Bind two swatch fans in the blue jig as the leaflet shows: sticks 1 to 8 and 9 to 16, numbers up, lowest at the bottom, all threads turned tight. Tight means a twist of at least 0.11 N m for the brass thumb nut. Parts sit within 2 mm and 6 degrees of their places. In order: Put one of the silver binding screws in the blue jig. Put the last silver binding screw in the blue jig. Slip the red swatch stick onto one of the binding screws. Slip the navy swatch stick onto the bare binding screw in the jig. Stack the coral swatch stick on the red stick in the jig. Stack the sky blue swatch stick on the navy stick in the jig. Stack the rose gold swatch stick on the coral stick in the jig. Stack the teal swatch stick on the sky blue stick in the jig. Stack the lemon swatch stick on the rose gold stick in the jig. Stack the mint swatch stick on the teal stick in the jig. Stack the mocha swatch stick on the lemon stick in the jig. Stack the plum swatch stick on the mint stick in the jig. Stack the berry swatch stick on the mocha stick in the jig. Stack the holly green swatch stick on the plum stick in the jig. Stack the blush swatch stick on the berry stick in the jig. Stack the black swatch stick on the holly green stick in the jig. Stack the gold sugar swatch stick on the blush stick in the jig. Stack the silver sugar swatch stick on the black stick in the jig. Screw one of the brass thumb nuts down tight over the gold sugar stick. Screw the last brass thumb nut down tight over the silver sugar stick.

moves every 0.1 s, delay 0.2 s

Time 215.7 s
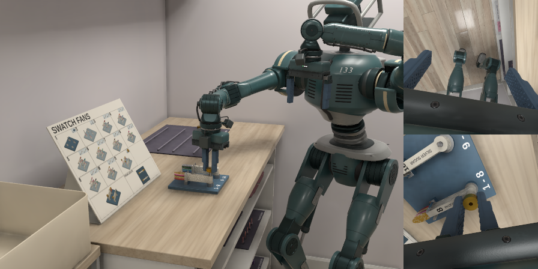C516 R509631623500600500585500448020e525584696 L580575606501600500428500569110e653532595

R500504500
R500504500
R500503500
R500503500
R500503500
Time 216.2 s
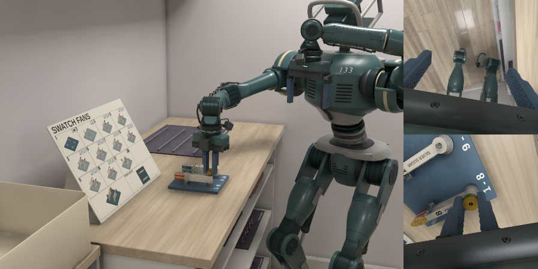C516 R509632623500600500585500448020e525585696 L580575606501600500428500569110e653532595

R500504500
R500500500
hold
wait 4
R500500500500522500500
R500500500500545500500
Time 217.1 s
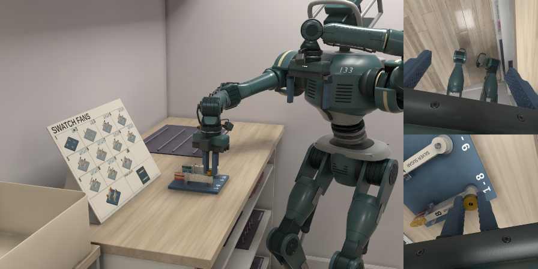C516 R509633623500600500585500448020e525585696 L580575606501600500428500569110e653532595

R499501500500555500500
R499501500500555500500
R499500500500555500500
R499500500500555501500
R499500500500556501500
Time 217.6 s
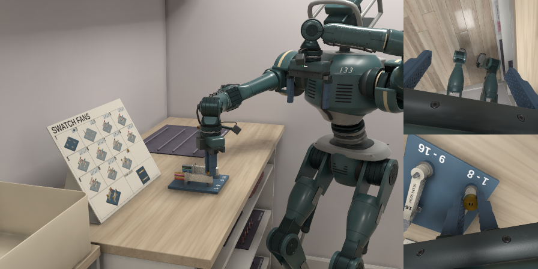C516 R509633623500600500531500405020e526587696 L580575606501600500428500569110e653532595

R499500501500556501500e501503500
R499500501500556500500
R499500501500555500500
R499500501501556500500
R499500501501556500500
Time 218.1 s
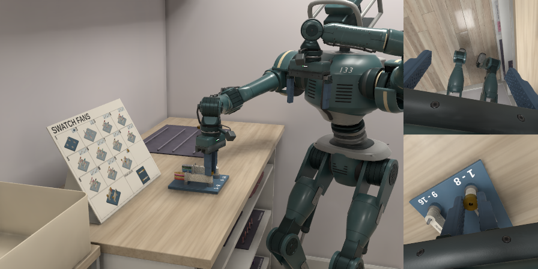C516 R509633623500600499437500422020e527589695 L580575605501600500428500569110e653532595

R499500501501556500500e503503500
R500500501500555501500
R500500501500555500500
R500500501500555500500
R500500501501555500500
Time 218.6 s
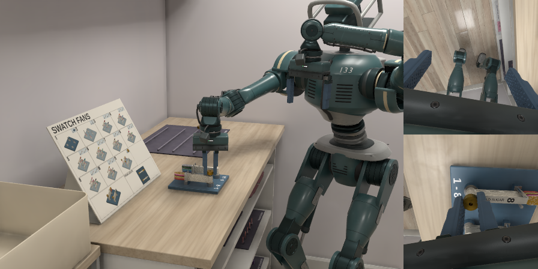C516 R509633623500600499401500512020e529592694 L580575606501600500428500569110e653532595

R500500501501555500500
R500500501500556500500e503503499
R500500501500556500500
R500500501500556500500
R500500501500556500500
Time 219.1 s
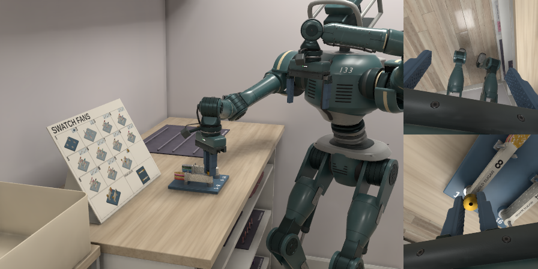C516 R508633623500600500456500590020e531595693 L580575605501600500428500569110e653532595

R500500501500555500500
R500500501500555500500
R500500501500555500500
R500500501500555500500e505505499
R500500501500555500500
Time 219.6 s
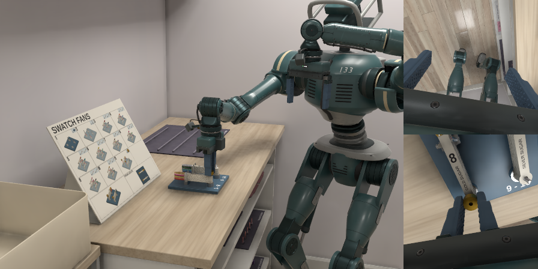C516 R508633623500600500552500585020e534597691 L580575606501600500428500569110e653532595

R500500501500552500500
R500500501500534500500
hold
hold
hold
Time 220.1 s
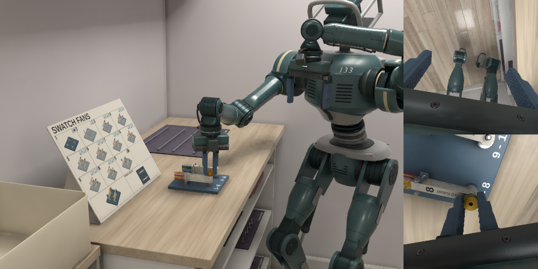C516 R509633623500600500599500514020e536600690 L580575605501600500428500569110e653532595

R500500500501500501510
hold
hold
hold
R501499500500488500500
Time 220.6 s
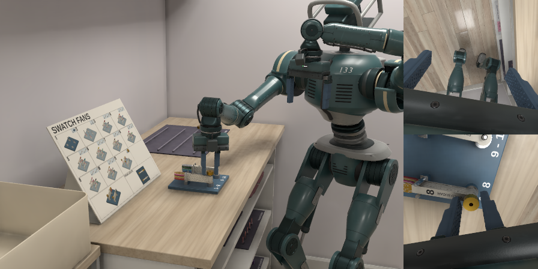C516 R508633623500600500599500512030e537600690 L580575606501600500428500569110e653532595

R500500500500466499500
R500500500500450499500
R500500500500445500500e491493505
R500500500500444500500
R500500500500444500500
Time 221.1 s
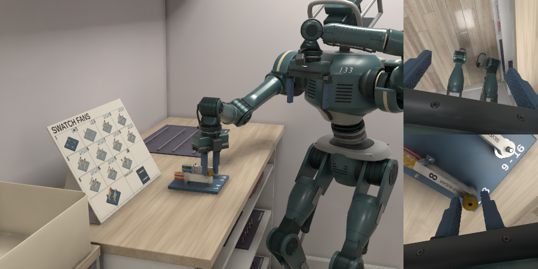C516 R509633623500600500581500559030e535599691 L580575606501600500428500569110e653532595

R500500500500444500500
R500500500500444500500
R500500500501444500500
R500500500501444500500
R500500500501444500500
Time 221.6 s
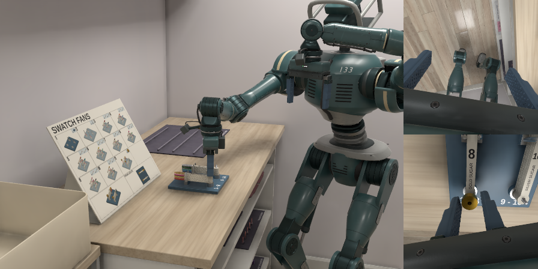C516 R509633623500600500493500600030e532596693 L580575606501600500428500569110e653531595

R500500500500444500500
R500500500500444500500
R500500500500444500500e493492503
R500500500501445500500
R500500500501444500500
